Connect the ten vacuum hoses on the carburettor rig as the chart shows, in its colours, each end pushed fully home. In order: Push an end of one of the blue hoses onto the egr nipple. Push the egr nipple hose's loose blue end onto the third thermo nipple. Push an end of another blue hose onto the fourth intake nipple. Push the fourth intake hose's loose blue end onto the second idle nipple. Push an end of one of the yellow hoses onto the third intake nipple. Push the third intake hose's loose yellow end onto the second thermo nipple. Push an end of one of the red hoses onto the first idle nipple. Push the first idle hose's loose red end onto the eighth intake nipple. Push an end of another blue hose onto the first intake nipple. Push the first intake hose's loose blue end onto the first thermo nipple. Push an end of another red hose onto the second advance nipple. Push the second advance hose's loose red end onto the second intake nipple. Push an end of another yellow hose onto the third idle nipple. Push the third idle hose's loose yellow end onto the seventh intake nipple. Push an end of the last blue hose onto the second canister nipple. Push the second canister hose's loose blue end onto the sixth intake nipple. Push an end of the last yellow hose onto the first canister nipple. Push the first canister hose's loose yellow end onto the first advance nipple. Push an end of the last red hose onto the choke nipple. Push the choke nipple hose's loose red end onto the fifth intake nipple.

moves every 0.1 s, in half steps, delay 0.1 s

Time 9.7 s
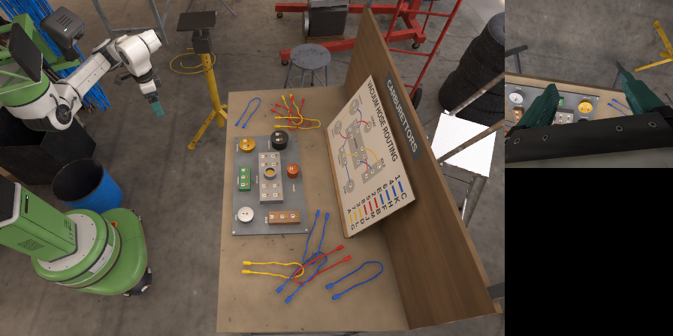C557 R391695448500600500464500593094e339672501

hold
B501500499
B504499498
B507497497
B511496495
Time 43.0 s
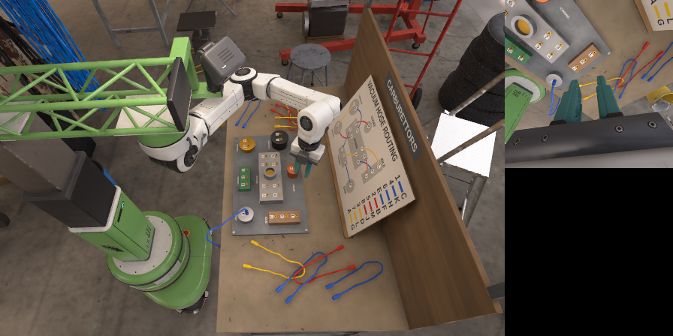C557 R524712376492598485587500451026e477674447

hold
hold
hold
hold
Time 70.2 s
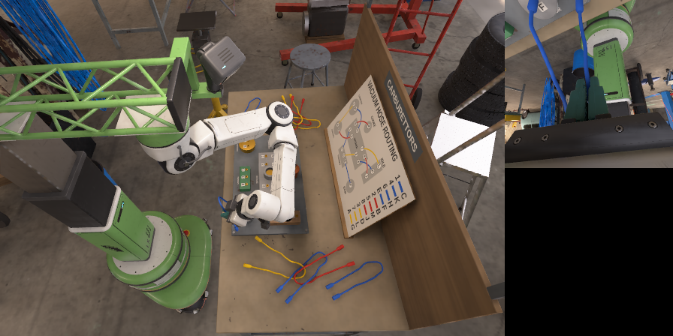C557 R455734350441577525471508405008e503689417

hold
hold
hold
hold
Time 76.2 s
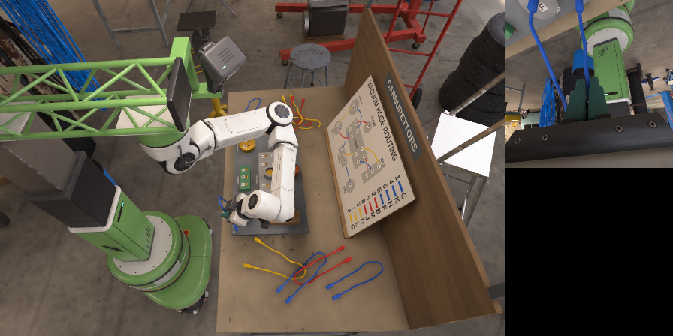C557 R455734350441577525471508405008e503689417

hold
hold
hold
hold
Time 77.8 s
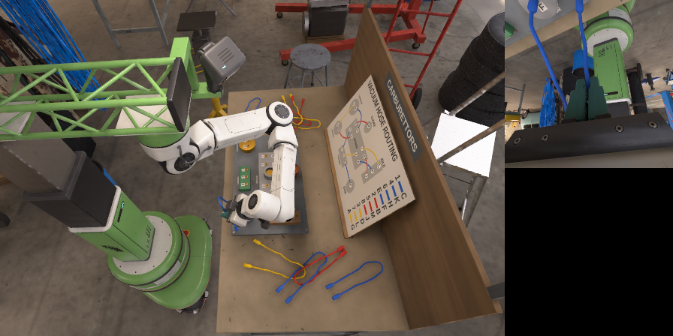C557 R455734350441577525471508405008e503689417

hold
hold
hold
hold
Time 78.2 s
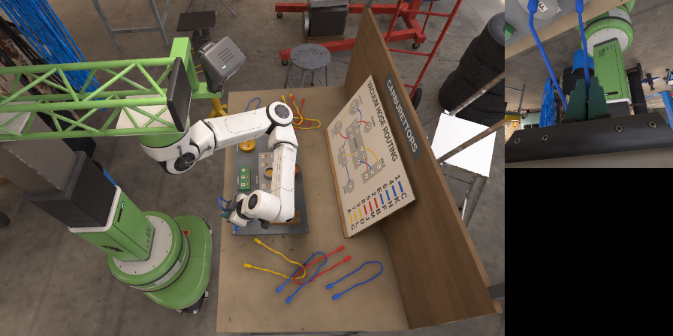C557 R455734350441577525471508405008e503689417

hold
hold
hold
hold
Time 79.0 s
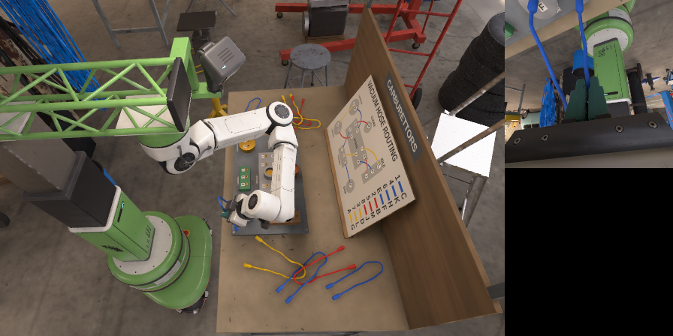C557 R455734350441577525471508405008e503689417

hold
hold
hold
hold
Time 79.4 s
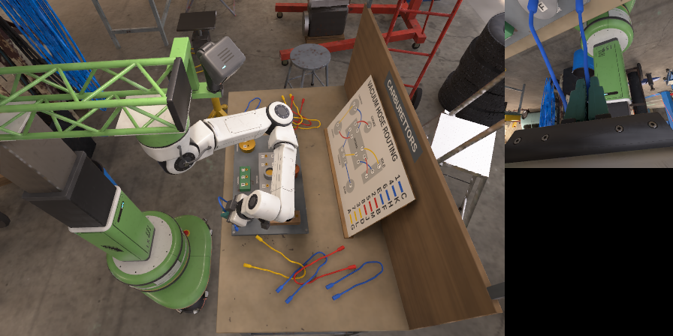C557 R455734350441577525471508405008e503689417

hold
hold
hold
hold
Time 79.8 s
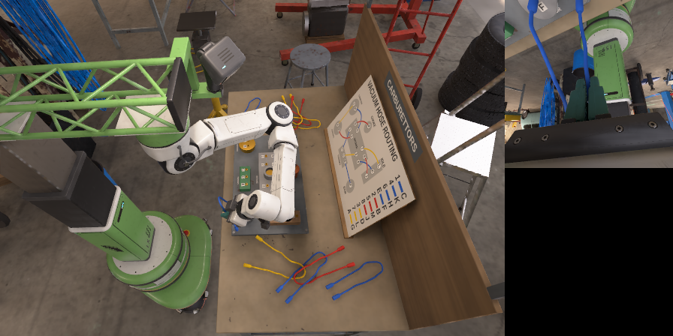C557 R455734350441577525471508405008e503689417

hold
hold
hold
R517500499
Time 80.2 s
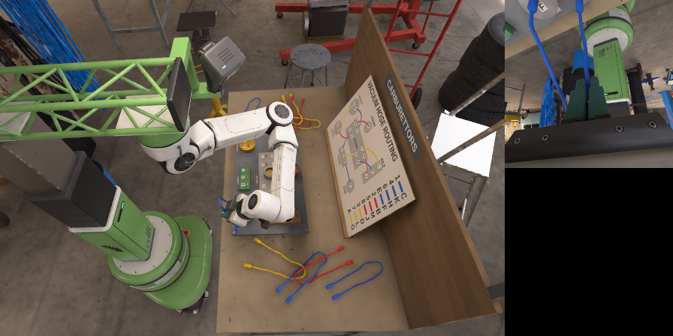C557 R455734350441577525471508405008e503689417

R537500497500498500500
R550500496498490499500
R554500493499482497500
R554502493499474497500e484490525
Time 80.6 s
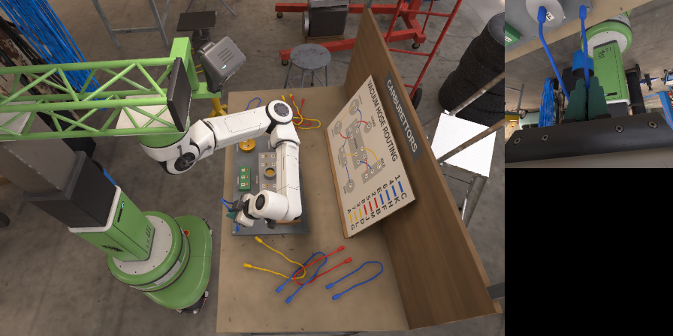C557 R462734350440577523474508404008e503687419

R555504492499468497500e481490531
R554506493500464500500e477498530
R552510492500464500500e476504527
R547520496499470502500e477512521
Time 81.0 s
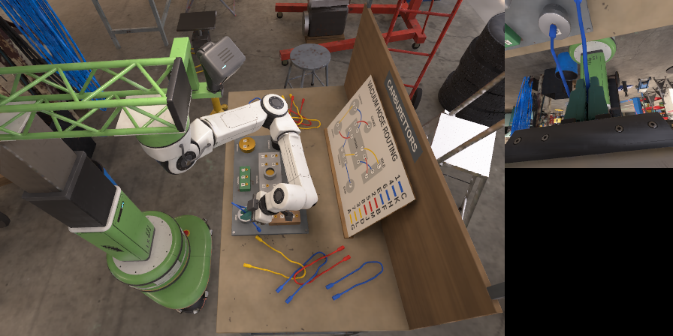C557 R473735348437577509496508400008e499686424

R540528499499476502500e482514514
R529532502502486501500
R518530504500494500537
R510520504
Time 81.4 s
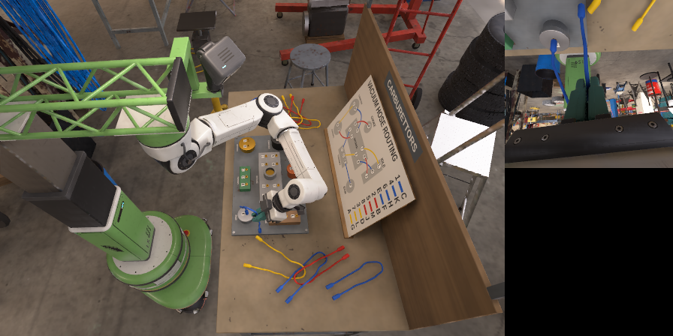C557 R482740348436577498513508401008e495689427

hold
hold
hold
hold
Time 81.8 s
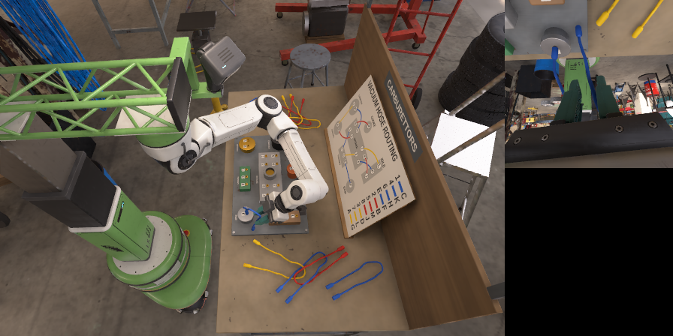C557 R483743348436577497514508401029e494690428

hold
hold
R503496499
R512482500
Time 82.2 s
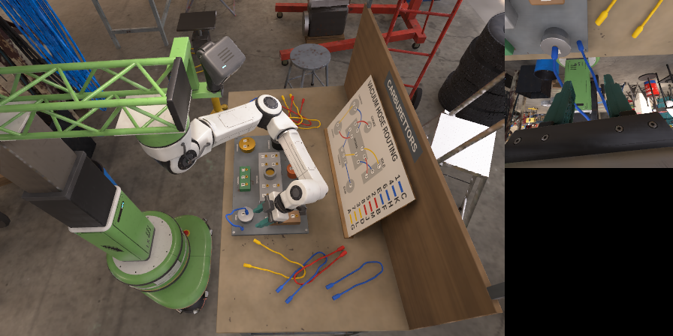C557 R483743348436577497514508401045e494690428

R521464501
R532442501
R539432501e520456494
R528454501
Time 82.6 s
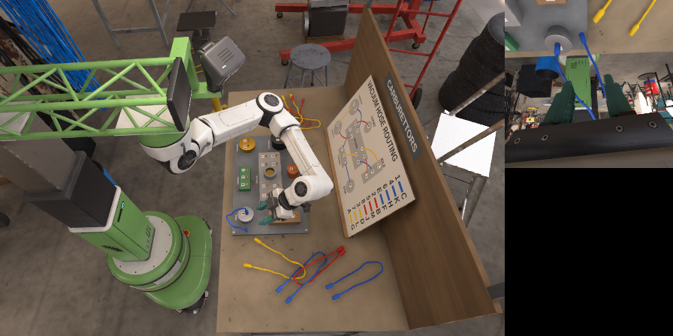C557 R487736348436577497514508401045e496686427

hold
R500498500
hold
hold
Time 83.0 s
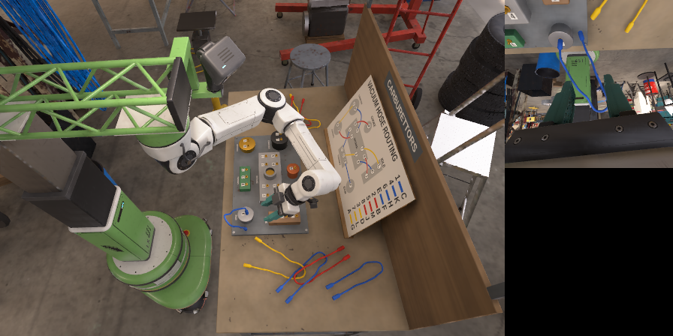C557 R491730348436577497514508401045e498682427

hold
hold
hold
hold
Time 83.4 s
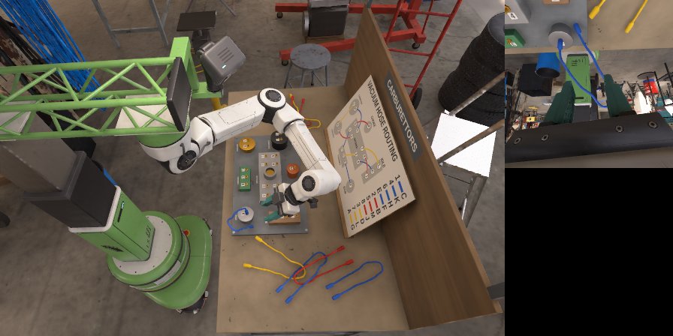C557 R491730348436577497514508401045e498682427

hold
hold
hold
hold
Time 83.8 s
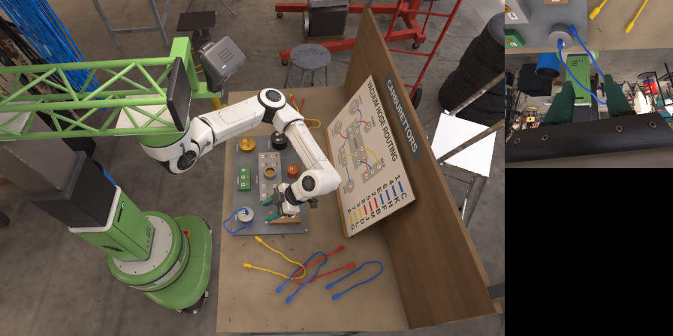C557 R491730348436577497514508401045e498682427

hold
hold
hold
hold
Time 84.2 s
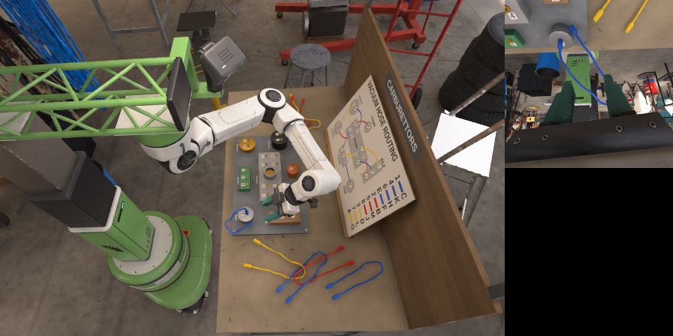C557 R491730348436577497514508401045e498682427

hold
hold
hold
hold
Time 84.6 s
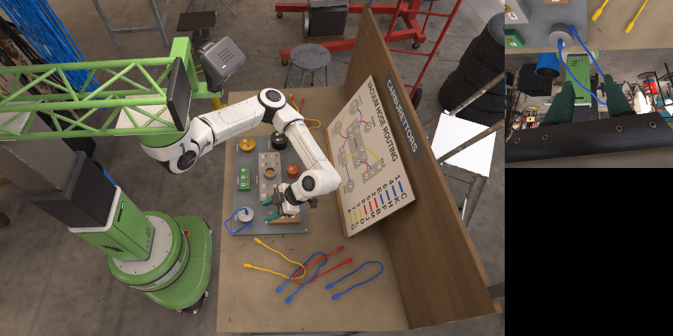C557 R491730348436577497514508401045e498682427

hold
hold
hold
hold
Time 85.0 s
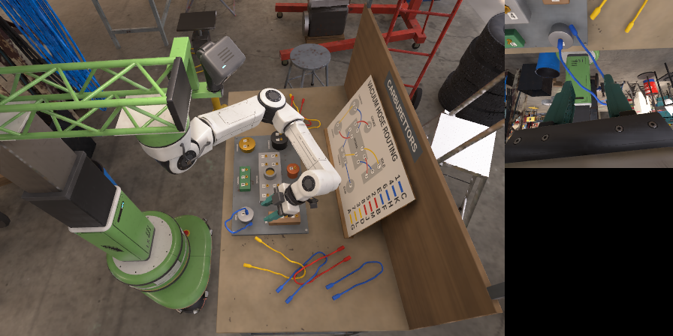C557 R491730348436577497514508401045e498682427

hold
hold
hold
hold
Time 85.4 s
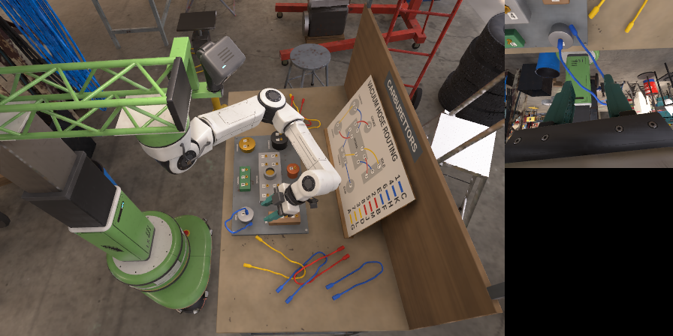C557 R491730348436577497514508401045e498682427

hold
hold
hold
hold
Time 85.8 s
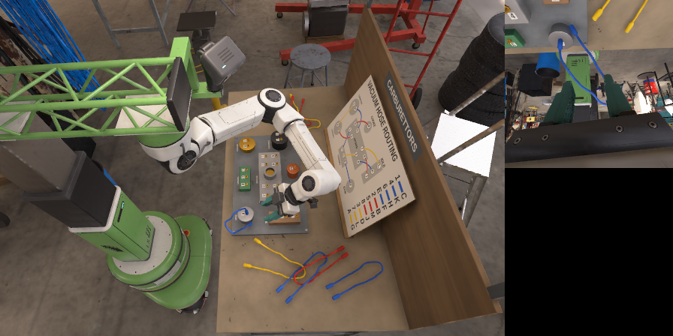C557 R491730348436577497514508401045e498682427

hold
hold
hold
hold
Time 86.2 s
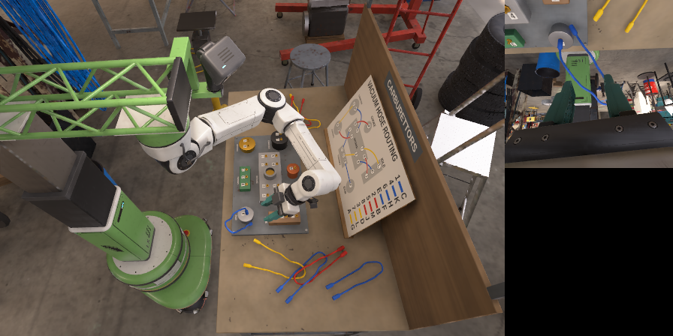C557 R491730348436577497514508401045e498682427

hold
hold
hold
hold
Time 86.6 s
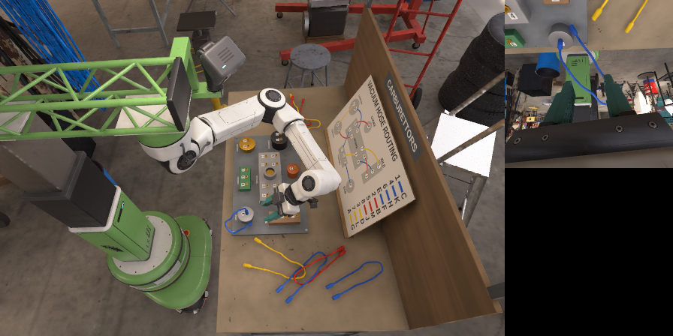C557 R491730348436577497514508401045e498682427

hold
hold
hold
hold
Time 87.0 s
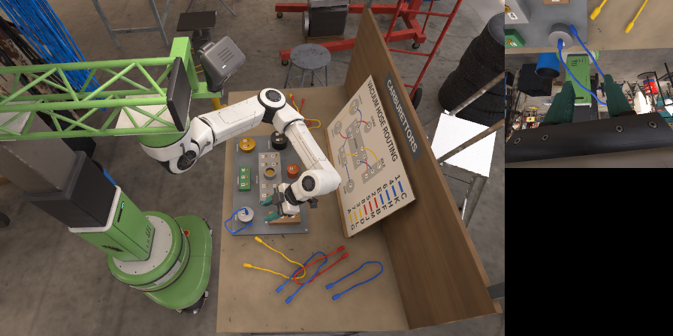C557 R491730348436577497514508401045e498682427

hold
hold
hold
hold
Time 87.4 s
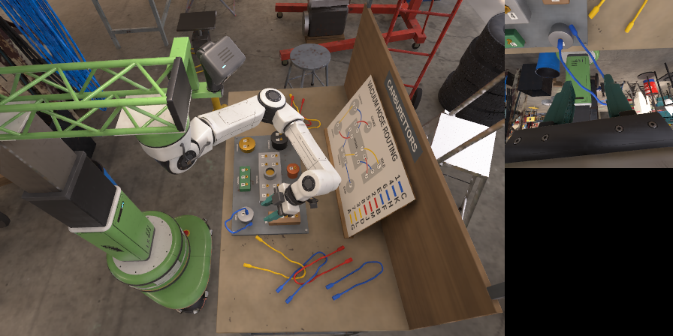C557 R491730348436577497514508401045e498682427

hold
hold
hold
hold
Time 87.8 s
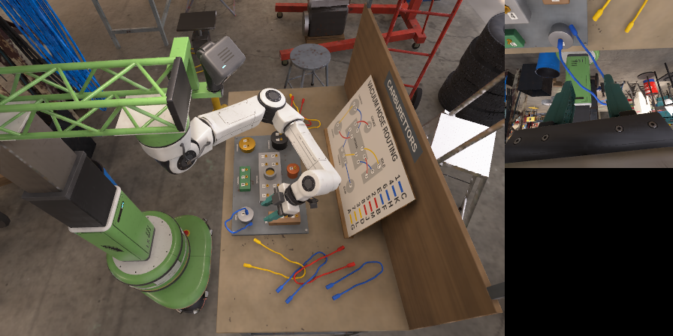C557 R491730348436577497514508401045e498682427

hold
hold
hold
hold
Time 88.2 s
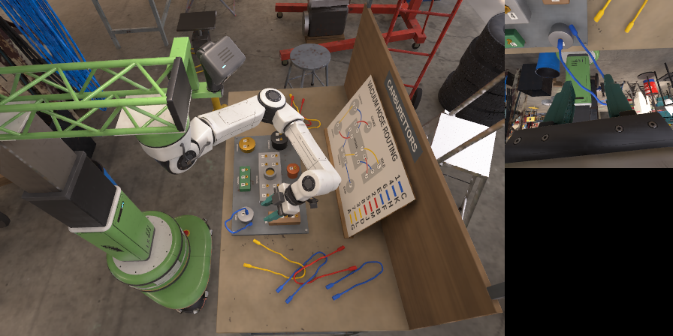C557 R491730348436577497514508401045e498682427

hold
hold
hold
hold
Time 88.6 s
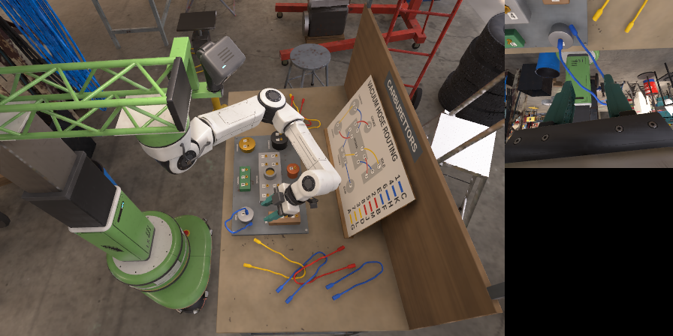C557 R491730348436577497514508401045e498682427

hold
hold
hold
hold
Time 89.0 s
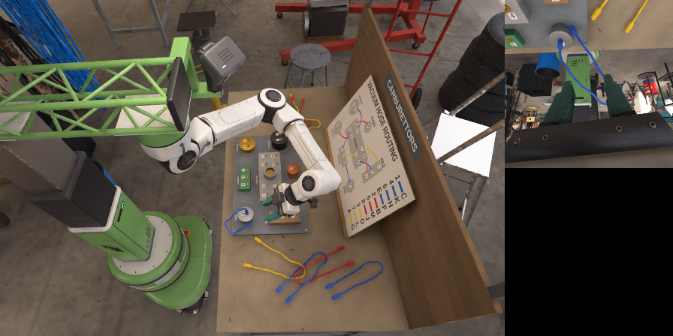C557 R491730348436577497514508401045e498682427

hold
hold
hold
hold
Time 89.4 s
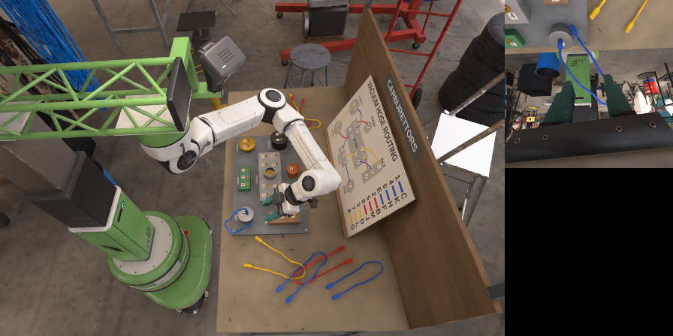C557 R491730348436577497514508401045e498682427

hold
hold
hold
hold
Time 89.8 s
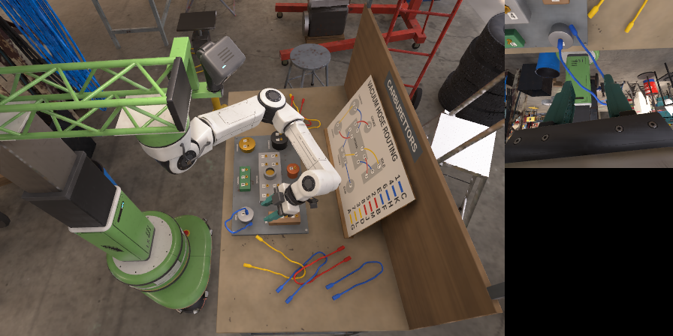C557 R491730348436577497514508401045e498682427

hold
hold
hold
hold
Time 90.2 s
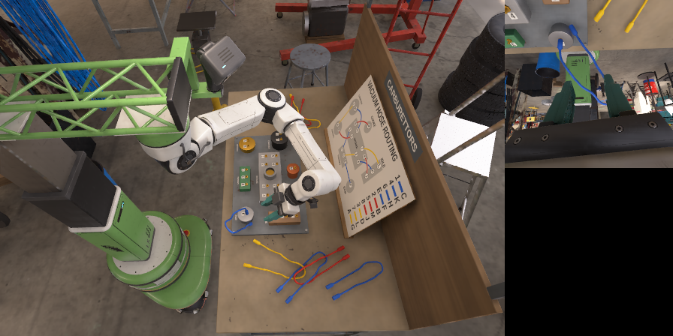C557 R491730348436577497514508401045e498682427

hold
hold
hold
hold
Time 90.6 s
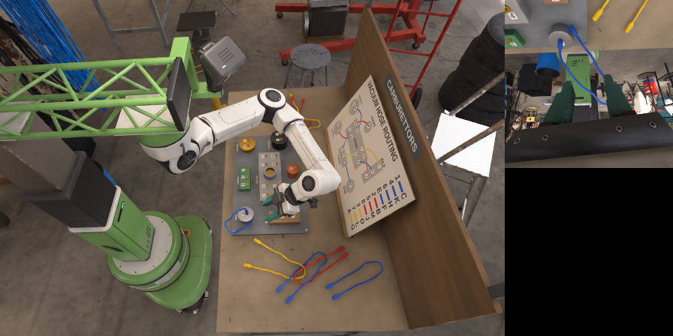C557 R491730348436577497514508401045e498682427

hold
hold
hold
hold
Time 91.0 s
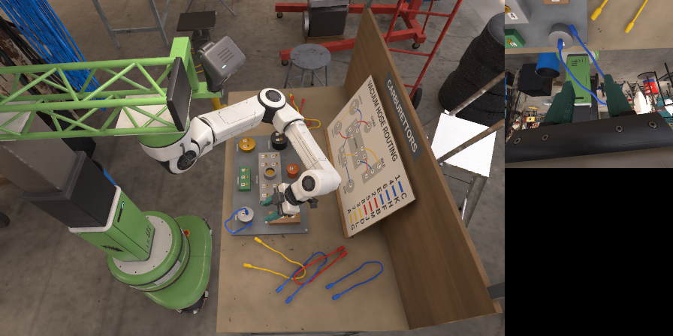C557 R491730348436577497514508401045e498682427

hold
hold
hold
hold
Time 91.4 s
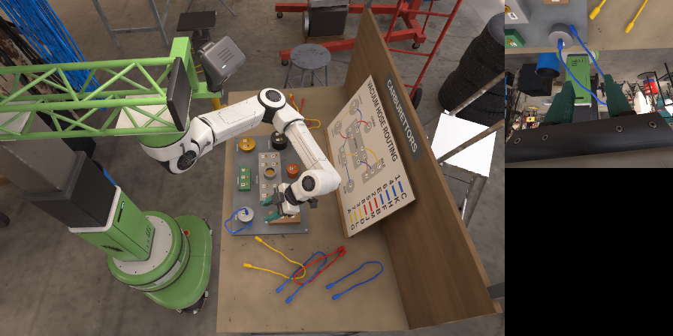C557 R491730348436577497514508401045e498682427

hold
hold
hold
hold
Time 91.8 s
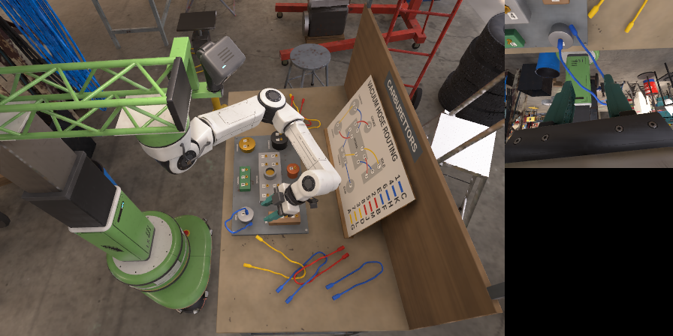C557 R491730348436577497514508401045e498682427

hold
hold
hold
hold
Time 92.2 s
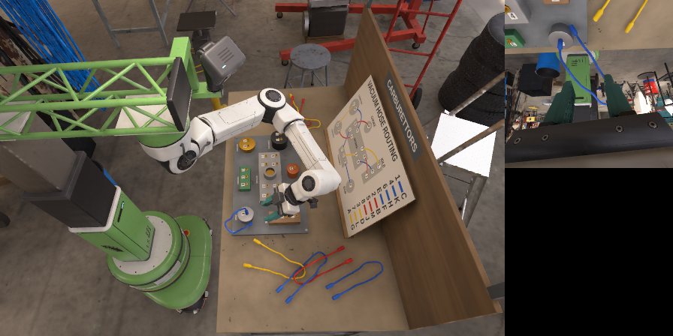C557 R491730348436577497514508401045e498682427

hold
hold
hold
hold
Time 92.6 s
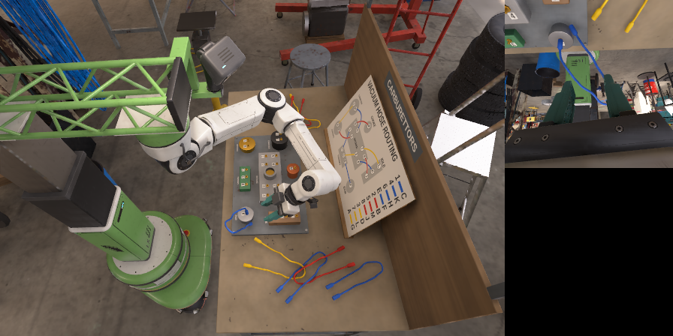C557 R491730348436577497514508401045e498682427

hold
hold
hold
hold
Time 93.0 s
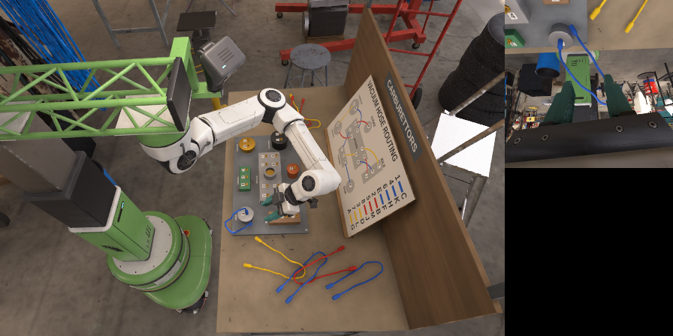C557 R491730348436577497514508401045e498682427

hold
hold
hold
hold
